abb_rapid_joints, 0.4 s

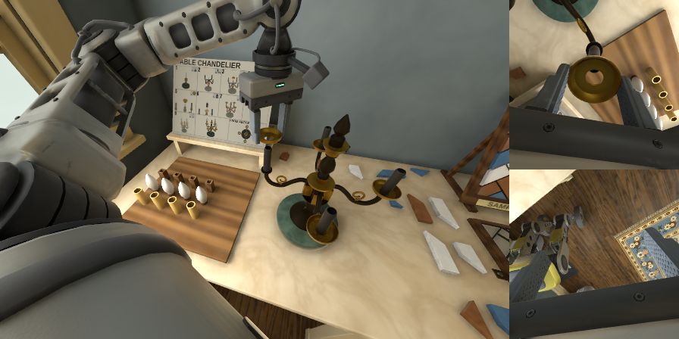R joints 24 116 14 110 129 -115 26, 250 -390 441, 0 0 -100, 0 -100 0, 110. L joints 105 54 -82 112 -74 105 -54, 388 217 309, 0 0 -100, -91 43 0, 55. Torso joints 473. Base. Head 36 44. Camera 106 49 510, 58 43 -69, 59 -80 0
T_ROB_R: MoveAbsJ [23.9,115.6,13.8,109.6,129.0,-115.0,26.3], vmax, fine, tool0;
T_ROB_R: g_MoveTo 110.0;
T_ROB_L: MoveAbsJ [104.5,53.7,-81.7,111.7,-74.2,104.8,-54.4], vmax, fine, tool0;
T_ROB_L: g_MoveTo 55.2;
Set_torso [473.0];
Set_base [0.0,0.0,0.0];
Set_head [36.5,43.6];

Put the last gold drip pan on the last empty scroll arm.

T_ROB_L: MoveAbsJ [103.9,54.0,-81.8,112.2,-74.9,104.1,-54.5], vmax, fine, tool0;
T_ROB_L: g_MoveTo 45.3;
